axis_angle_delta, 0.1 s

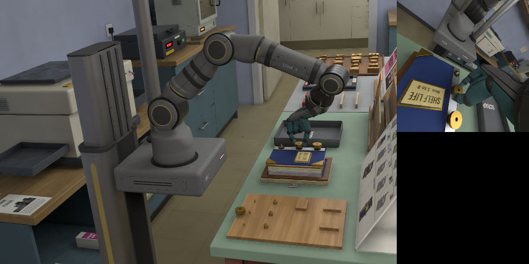R 447 -3 73, 0 0 -100, -90 44 0, 10, tips 13 23 104, 13 53 105, 6 38 52. Base. Camera 635 -1274 588, -34 88 -34, 94 32 -10

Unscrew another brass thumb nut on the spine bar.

position: 0.0 0.0 0.1; rotation: 0.00 0.00 -1.00 6.3; gripper: 0.0; thumb: 0.0 0.6 -0.1; index: 0.1 -0.6 -0.1; middle: 0.0 0.0 0.0
base: 0.0 0.0 0.0
